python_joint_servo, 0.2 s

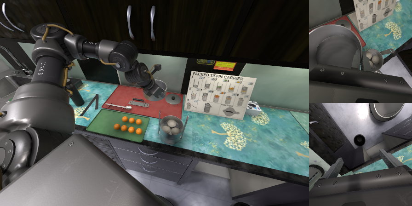R joints -5 132 -6 120 -57 30 128, 355 -523 328, 0 0 -100, 0 100 0, 110. L joints 115 55 -112 130 -55 -18 -43, 531 262 275, 56 -26 -79, -43 -90 0, 5. Torso joints 802. Base. Head 33 44. Camera 119 46 662, 61 39 -70, 54 -84 0
right.servo_j([-0.084, 2.306, -0.103, 2.086, -0.999, 0.527, 2.237])
right.gripper.move(0.110)
left.servo_j([2.016, 0.957, -1.951, 2.274, -0.954, -0.312, -0.755])
left.gripper.move(0.005)
torso.move(0.802)
base.move(0.000, 0.000, 0.000)
head.move(0.570, 0.768)

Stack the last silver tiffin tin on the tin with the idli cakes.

right.servo_j([-0.084, 2.305, -0.104, 2.084, -0.999, 0.527, 2.235])
left.servo_j([2.017, 0.835, -1.939, 2.345, -1.000, -0.381, -0.570])
left.gripper.move(0.000)
